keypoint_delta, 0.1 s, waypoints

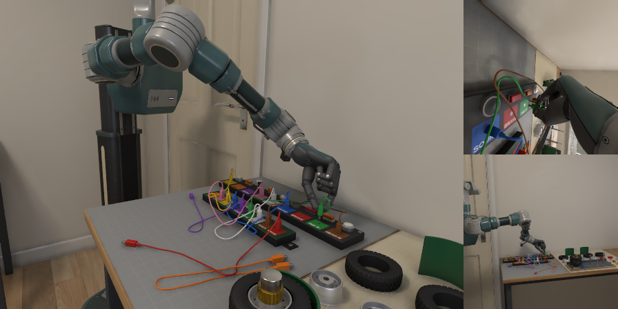R 198 234 589, -15 72 -67, 97 -1 -23, 0, tips 16 37 124, 16 58 126, 7 45 64, -10 43 57, -22 42 52. Base. Camera 293, 1 21 98, 100 -3 0

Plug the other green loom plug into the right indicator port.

R498508498502500500502500500t499508498i501492498m500500499r499500499l500500499 B500500500
